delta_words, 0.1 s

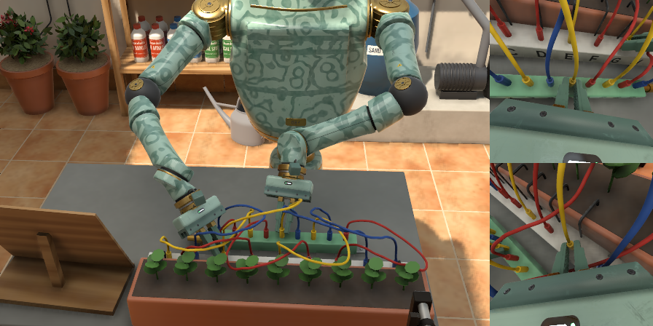R -85 930 978, 50 70 -51, -72 1 -70, 11. L 60 939 1068, -19 69 -70, -96 0 27, 11. Base. Camera 993, -2 57 82, 100 3 0

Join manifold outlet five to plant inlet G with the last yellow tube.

R right 1 down 16 tipaway 1 close 11 L down 14 near 1 tipaway 1 close 11 B500500500
